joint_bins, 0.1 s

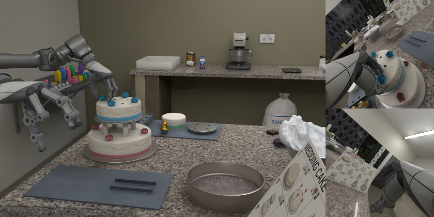R joints 77 97 -69 101 -141 55 -105, 686 -563 322, 49 -29 -82, 71 -41 57, 89, tips 10 -2 134, 26 103 135, 7 104 135, -11 44 71. L joints 66 58 -52 116 60 -77 52, 675 171 223, 0 0 -100, -95 31 0, 38, tips 14 -23 134, 25 -78 135, 6 -78 135, -11 -43 71. Torso joints 729. Base. Camera 874 -1222 547, 3 96 -26, 100 -4 -1

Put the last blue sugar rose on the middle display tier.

128 128 128 128 128 128 128 218 128 128 128 128 128 128 128 128 128 128 128 128 129 128 128 127 129 127 128 93 128 128 128 128 128 128 128 128 128 128 128 128 128 128 128 128
